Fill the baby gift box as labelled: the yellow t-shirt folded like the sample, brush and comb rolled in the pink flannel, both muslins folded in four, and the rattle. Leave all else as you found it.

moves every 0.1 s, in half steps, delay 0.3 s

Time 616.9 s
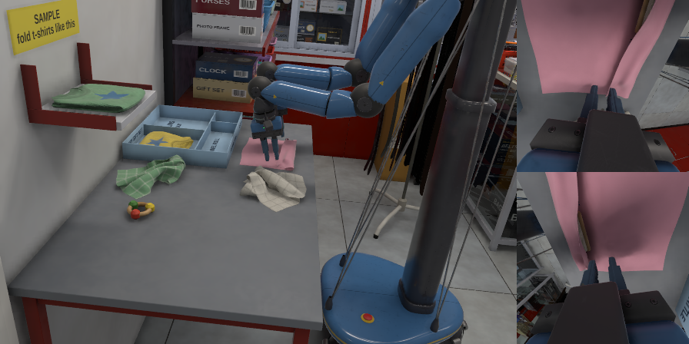C526 R523647639523597499403523507023e588588654 L517648590522598498597478492020e579587565

R463498505501500511500 L465494503501500511500
R463498505501500511500 L465494503501500511500
R468498506502500510500 L468496503501500511500
R469498504502500510500 L470500503502500510500
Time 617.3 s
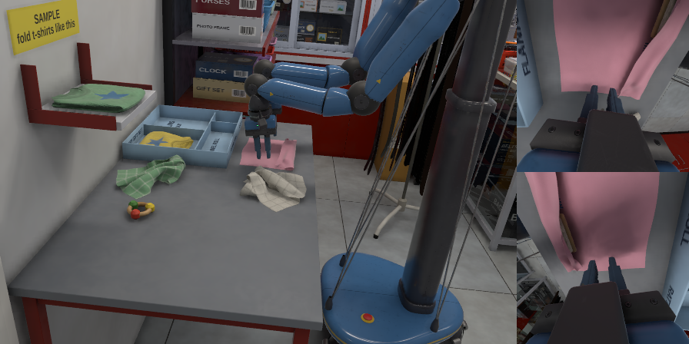C526 R515647640515599499401515507023e585587654 L510648591515599499599485492020e576586566

R472502504502500510500 L473502503500500508500
R476508505500500508500 L475506504500500508500
R476512505499500507500 L478512504500500508500
R476516505499500507500 L479516502502500507500
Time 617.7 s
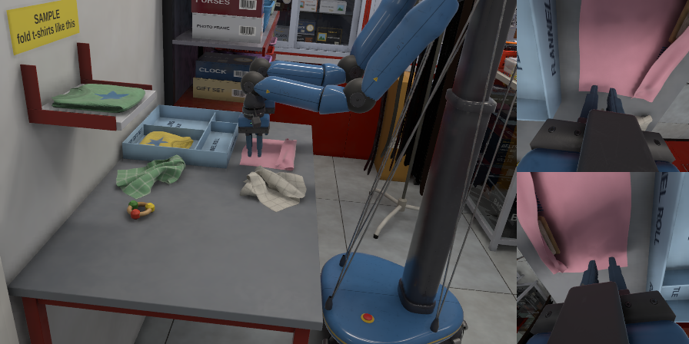C526 R508647641508600500401508507023e583586654 L503647592508600500599492492020e574585567

R480516504500500506500 L482516502500500506500
R487512502502500504500 L486512501499500504500
R494506500 L494506500500500503500
hold
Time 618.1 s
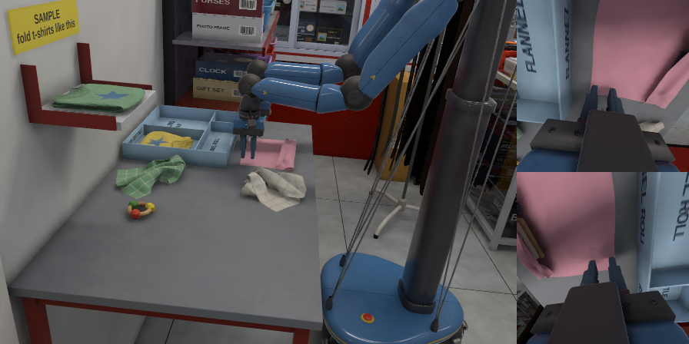C526 R503649642502600499400502507023e581584654 L498650592502600500600498492020e572583567

hold
hold
R500504500 L500504500
R499508499 L497508500
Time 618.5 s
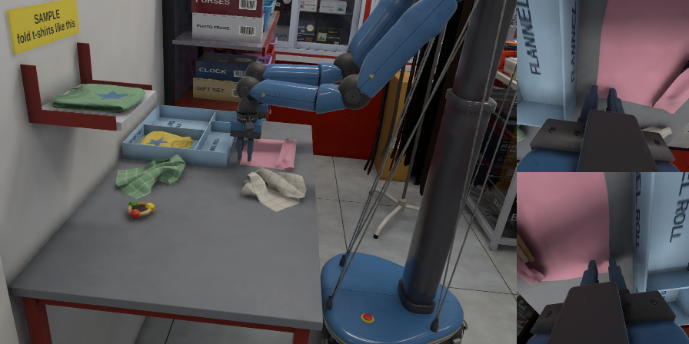C526 R501651642501600500400501507023e580584654 L496651592500600500600500492020e571583568

R497510500 L497510500
R499512499 L499512501
R500510500 L500510500
R500508500 L500506500
